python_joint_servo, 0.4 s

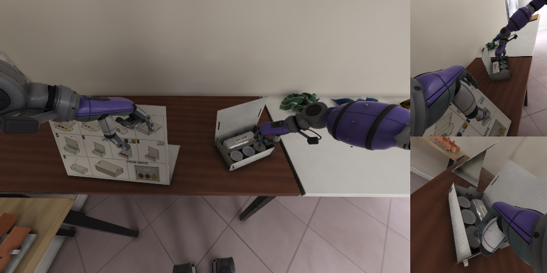R joints 96 65 -99 84 132 -43 -78, 491 -279 850, 4 9 -100, 37 93 10, 0, tips 21 44 80, 18 46 124, 6 43 75, -10 40 67. L joints 101 76 -72 131 93 -52 12, 400 147 1057, -5 -20 -98, -70 71 -11, 38, tips 15 -10 124, 15 -83 125, 6 -43 74, -10 -40 66. Torso joints 450. Base. Head -5 50. Camera 154 -6 1330, 64 -6 -77, -9 -100 0
right.servo_j([1.674, 1.131, -1.731, 1.459, 2.304, -0.750, -1.353])
right.gripper.move(0.000)
right.move_thumb(0.021, 0.044, 0.080)
right.move_index(0.018, 0.046, 0.124)
right.move_middle(0.006, 0.043, 0.075)
right.move_ring(-0.010, 0.040, 0.067)
left.servo_j([1.766, 1.322, -1.256, 2.293, 1.628, -0.913, 0.210])
left.gripper.move(0.038)
left.move_thumb(0.015, -0.010, 0.124)
left.move_index(0.015, -0.083, 0.125)
left.move_middle(0.006, -0.043, 0.074)
left.move_ring(-0.010, -0.040, 0.066)
torso.move(0.450)
base.move(0.000, 0.000, 0.000)
head.move(-0.088, 0.872)

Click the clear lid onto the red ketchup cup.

right.servo_j([1.628, 1.103, -1.719, 1.410, 2.322, -0.740, -1.398])
right.move_thumb(0.021, 0.044, 0.081)
right.move_index(0.017, 0.048, 0.125)
left.servo_j([1.769, 1.311, -1.256, 2.286, 1.625, -0.918, 0.215])
left.move_index(0.015, -0.084, 0.125)
left.move_ring(-0.010, -0.040, 0.065)
